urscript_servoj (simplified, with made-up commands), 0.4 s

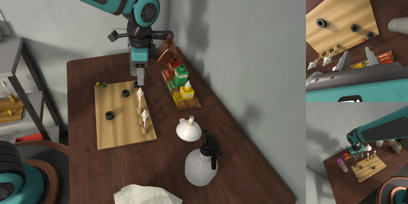R joints -4 -4 125 0 59 35, 555 30 100, 0 0 -100, 52 85 0, 49. Camera 291 -460 522, 39 60 -70, 85 -52 2
servoj([-0.0618, -0.0780, 2.1894, -0.0023, 1.0265, 0.6144])
rq_move(140)

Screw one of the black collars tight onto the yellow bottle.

servoj([-0.1427, -0.1228, 2.2980, 0.0032, 0.9592, 0.2551])
